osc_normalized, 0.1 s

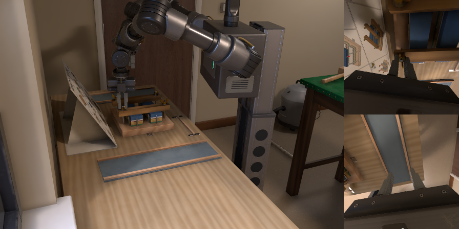R 478 -339 163, 0 1 -100, 21 -98 -1, 44. L 525 116 119, 0 0 -100, -100 3 0, 15. Base. Camera 495 1386 661, -13 -90 -42, -99 13 2

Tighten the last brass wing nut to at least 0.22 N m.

[0.000, 0.000, 0.000, 0.000, 0.000, 0.000, 0.20, 0.000, 0.000, 0.000, 0.000, 0.000, -0.022, 1.00, 0.000, 0.000, 0.000]
